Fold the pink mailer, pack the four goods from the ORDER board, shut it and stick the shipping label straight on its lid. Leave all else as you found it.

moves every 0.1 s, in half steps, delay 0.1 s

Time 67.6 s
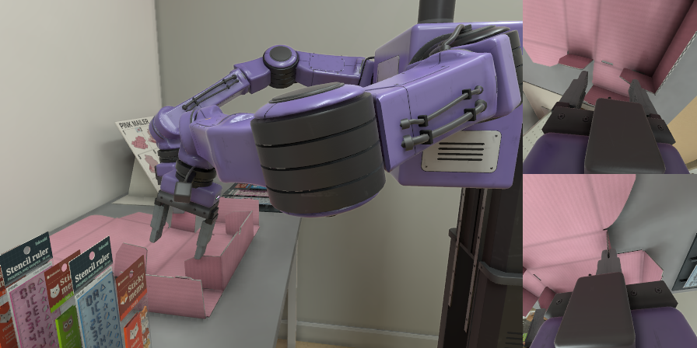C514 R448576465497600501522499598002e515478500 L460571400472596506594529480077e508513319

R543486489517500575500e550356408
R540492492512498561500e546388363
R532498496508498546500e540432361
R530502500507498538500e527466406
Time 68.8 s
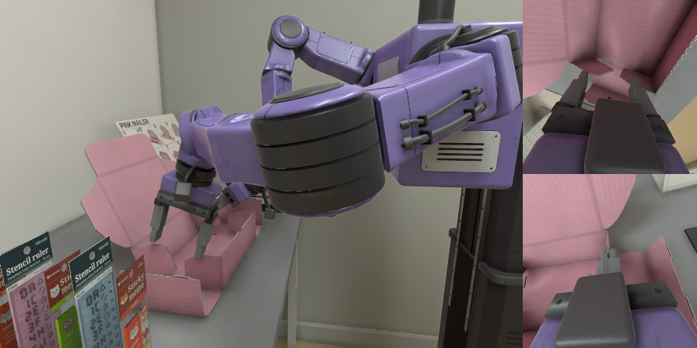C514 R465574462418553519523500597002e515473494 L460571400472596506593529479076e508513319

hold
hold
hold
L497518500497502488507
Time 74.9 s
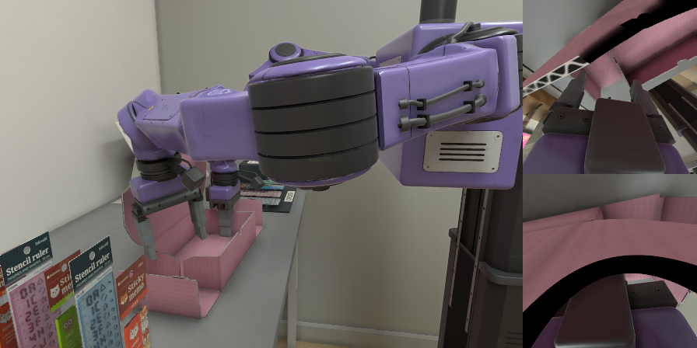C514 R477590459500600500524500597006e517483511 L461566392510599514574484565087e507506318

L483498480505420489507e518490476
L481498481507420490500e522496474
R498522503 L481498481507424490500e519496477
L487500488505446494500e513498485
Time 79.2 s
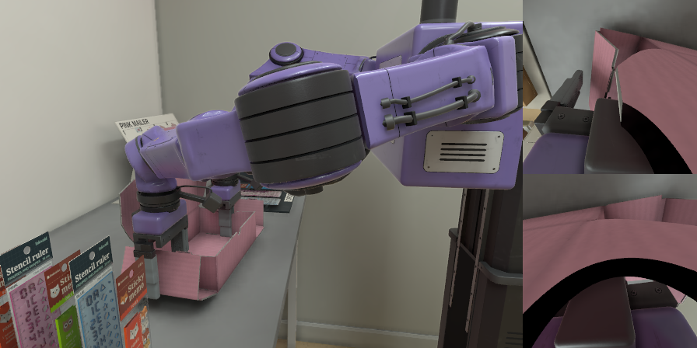C514 R477590459500600500524500597006e516483511 L457583390501600504526495596094e505510323

L499520519513498502500
L498488526520498507500
L494458532529496511500
L493434540538494516500
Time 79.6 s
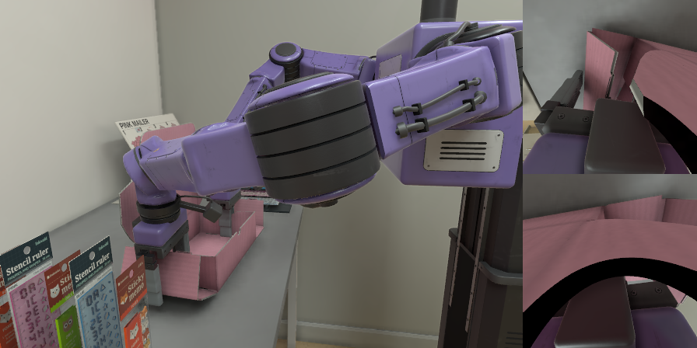C514 R477590459499600500524500597006e517483511 L457582393499599517525484595094e507510319

L495432544545492516500e540498452
L494444548548492516500
L494458548549490514500
L493466547551488512492
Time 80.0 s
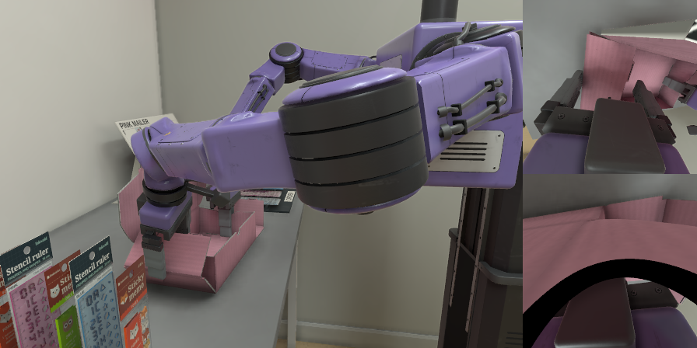C514 R477590459500600500524500597006e516483511 L457571401488590543524461589094e514510312

L492478538552486511500
L488488526550486509482
L487504511540486510500
L489516502526486512487
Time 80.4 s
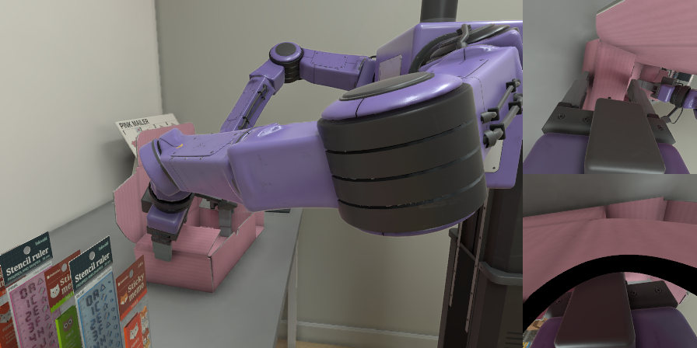C514 R477590458500600500524500597006e516483511 L456568405478574564520439577072e520512307

L493526500508488516500
L496530502490488520492
L498538503476488522500e499514504
L498542506467490525494
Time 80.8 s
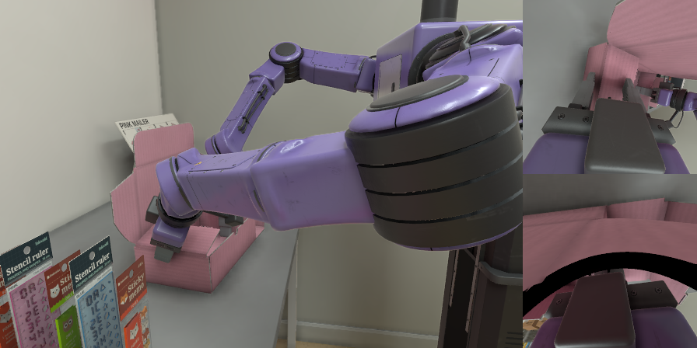C514 R477590458500600500524500597006e516483511 L455570403466570562521441578052e523512305

L496544505461490529500
L495550504458492531491
L493558502453492530500
L492566497450494528490
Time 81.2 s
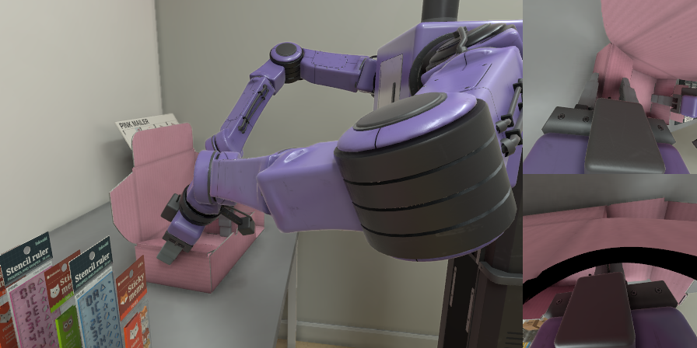C514 R477590458499600500524500597006e516483511 L456576403448575541525468591037e521517308

L488550496455496524489
L489542495457498518491
L487532491458498514500
L487530488458500509500
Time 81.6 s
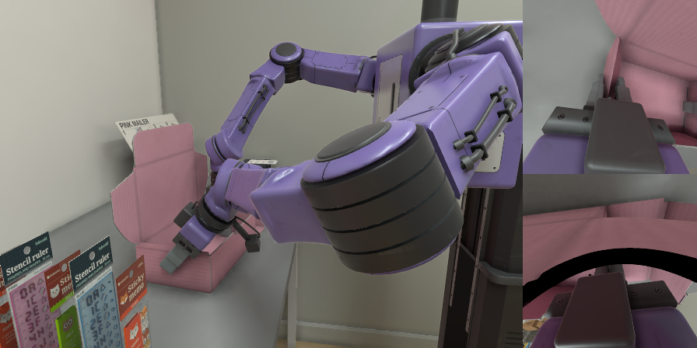C514 R477590459499600500524500597006e516483511 L455580403437575522526494596024e516521314

L485536487466498505500e481522529
L487540488476498502500
L487542488
hold
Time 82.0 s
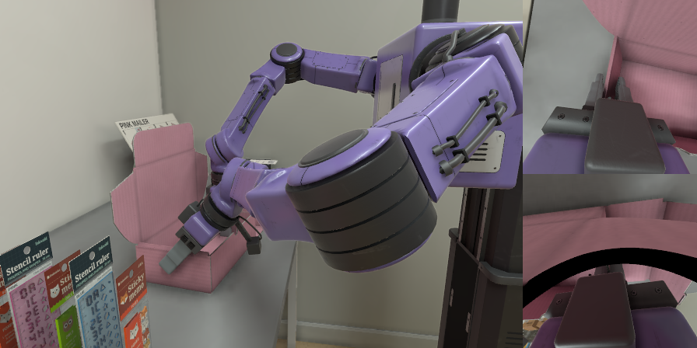C514 R477590459499600500524500597006e516483511 L455580402434574514528507596026e514522316

hold
hold
hold
hold
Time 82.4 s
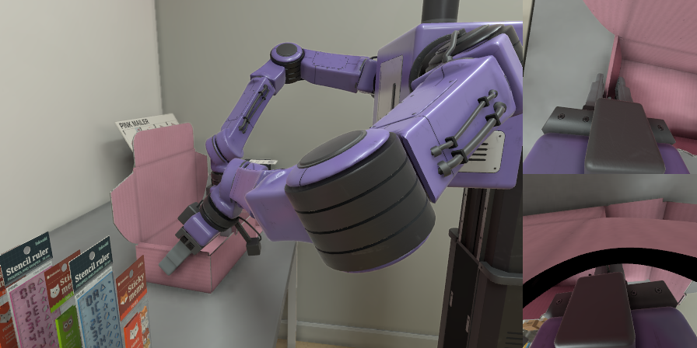C514 R477590459499600500524500597006e516483511 L455581402434574513528507596025e514522316

hold
hold
hold
hold
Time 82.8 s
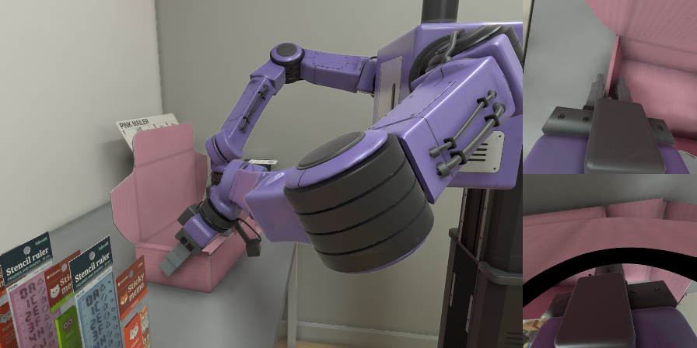C514 R477590459499600500524500597006e516483511 L455581402435575513527507596024e514523316

hold
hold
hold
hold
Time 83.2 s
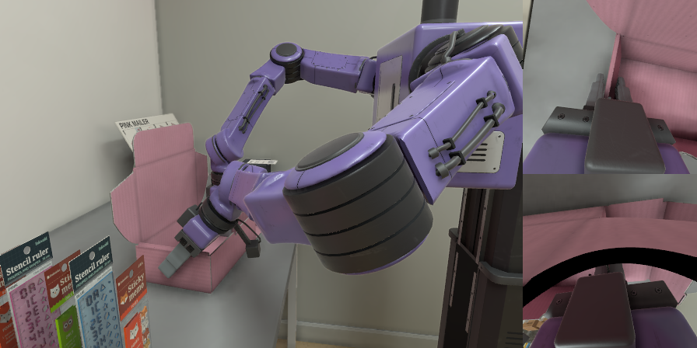C514 R477590459499600500524500597006e516483511 L455582401435575513527507596024e514523316

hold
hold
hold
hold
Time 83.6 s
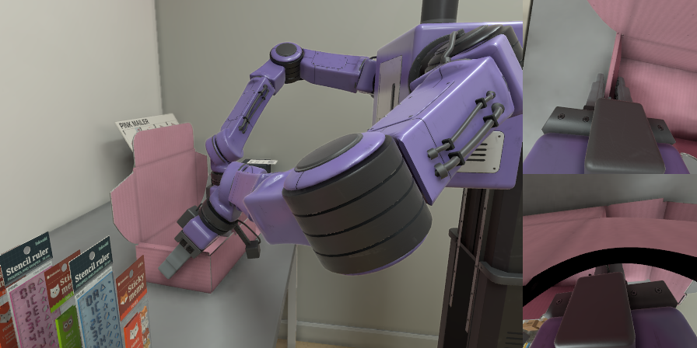C514 R477590459499600500524500597006e517483511 L455582401435575513527508596024e514523317

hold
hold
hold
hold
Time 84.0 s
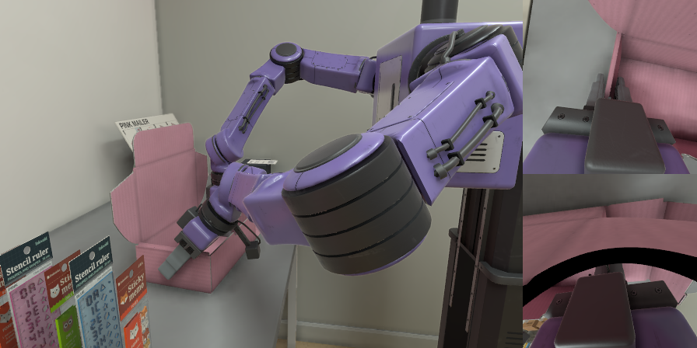C514 R477590459499600500524500597006e517483511 L455583401435575512527508596024e514523317

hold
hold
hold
L494502498496504499500
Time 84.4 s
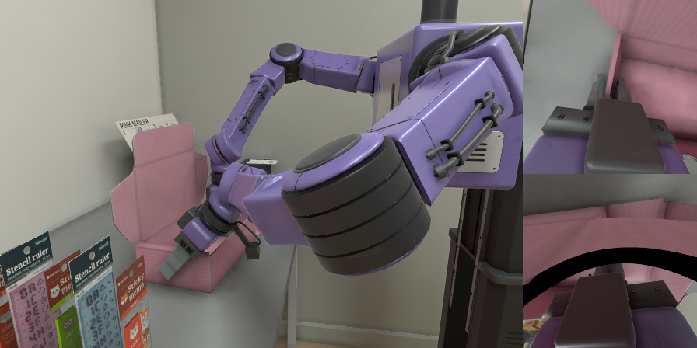C514 R477590459499600500524500597006e517483511 L455583401435575512527508596023e514523317

L496486499497508498500
L492482497492508501500
L489484492485504504500
L484494491484502505500
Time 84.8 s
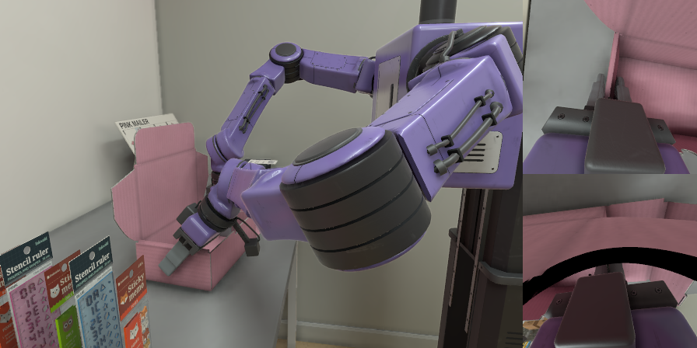C514 R477590459498600499524502597006e517483512 L455581402436575513532510594022e514521316

L482502491486500505500
L478510496493498502500
L474518498499498502500
L474524501500498500500
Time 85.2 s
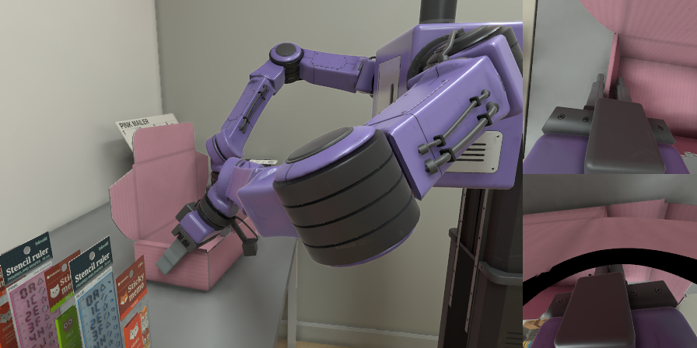C514 R477590458499600499524501597006e517483511 L453581402435575511532514594024e513522318

L477528501
L483524500
L483524500
R498522506
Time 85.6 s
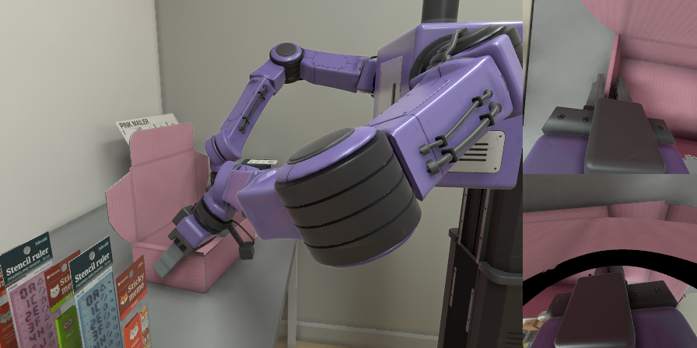C514 R477590458499600500524500597006e516483511 L452583402435575512532513594024e513522318

L484522501
hold
hold
L476518499488500503500
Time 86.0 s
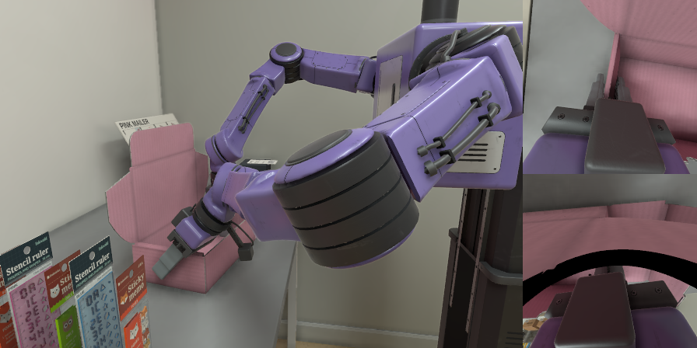C514 R477590458499600500524500597006e516483511 L452583402435575512533513594024e512522318

L468518496481504506500
L466520495477504508500e489514522
R498522506 L469524492478500509500
L476532492
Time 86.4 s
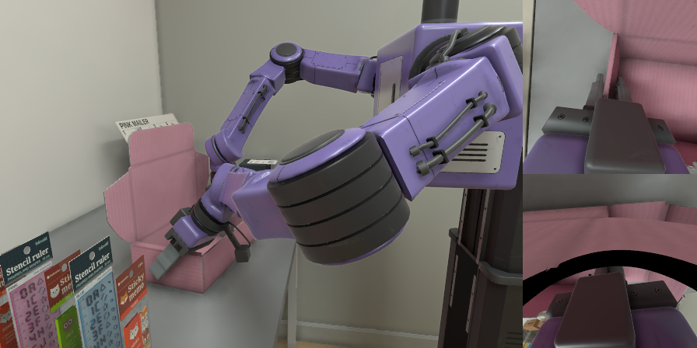C514 R477590458499600500525500597006e516483511 L451583402434574509535521591025e511522320

L478542493492496504500
L478548496497496500500
L480554497504496498500
L482556501511496495500
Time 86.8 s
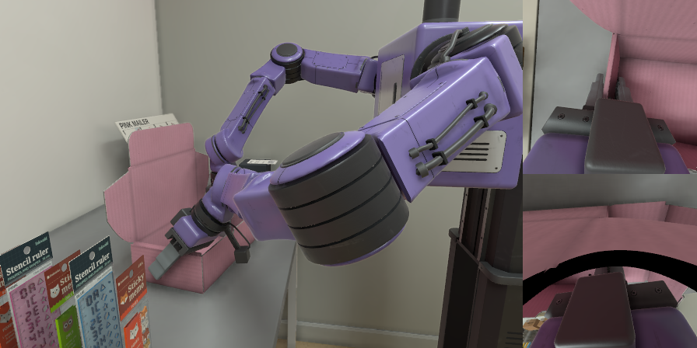C514 R477590458499600500525500597006e516484511 L450584402433574508535522591025e511523320

L482556504514498495500
L484556505516498495500
L482554507517500497500
L482552507517500497500
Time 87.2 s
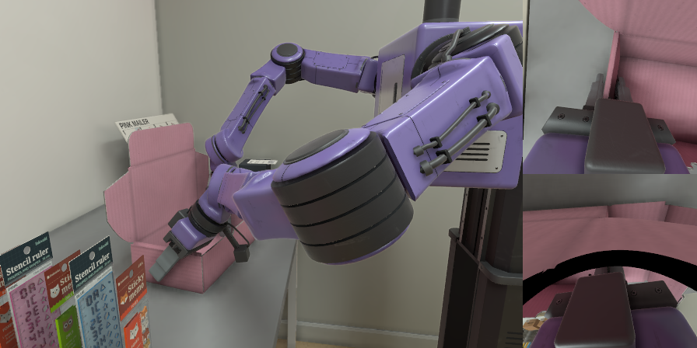C514 R477590458499600500525500597006e516484511 L451585402437577512535513593025e511522319

L482550507517500500507
L481540506513500502500
L481526506512500504500
L481514506509500504500
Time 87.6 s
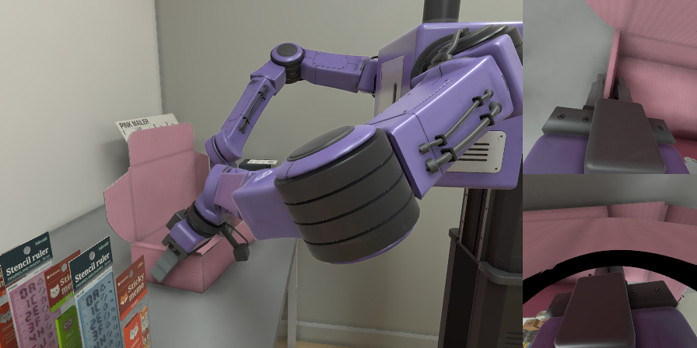C514 R477590458499600500525500597006e516484511 L451585403440578517535506594025e512521318

L481502506509500504521
L480492503509502504500
L480488500510500503500
L484492498
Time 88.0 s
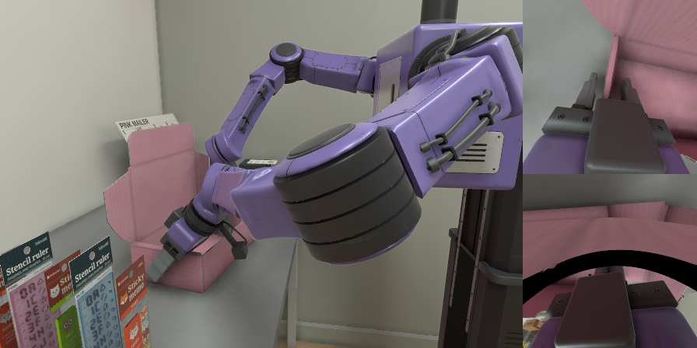C514 R477590458499600500524500597006e517483511 L450583404439577522535501594046e513520317

hold
L496500499
hold
R498522503
